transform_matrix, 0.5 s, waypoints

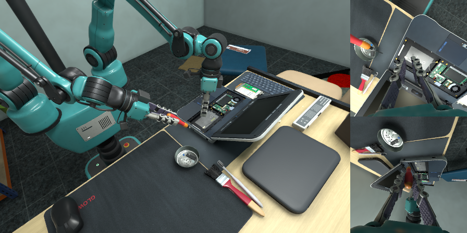R 499 194 158, 33 65 -68, -90 44 -1, 20. L 508 344 92, -1 -18 -98, -68 73 -13, 16. Camera 876 -50 620, -58 40 -71, 65 75 -11
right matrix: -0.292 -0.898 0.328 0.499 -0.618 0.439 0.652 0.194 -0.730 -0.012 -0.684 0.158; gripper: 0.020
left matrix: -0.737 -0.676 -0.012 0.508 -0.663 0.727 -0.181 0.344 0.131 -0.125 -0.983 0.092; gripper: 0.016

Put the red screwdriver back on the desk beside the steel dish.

right matrix: -0.973 -0.174 0.154 0.515 0.017 0.610 0.792 0.158 -0.232 0.773 -0.590 0.129; gripper: 0.000
left matrix: -0.763 -0.644 -0.057 0.498 -0.642 0.765 -0.049 0.343 0.075 -0.001 -0.997 0.056
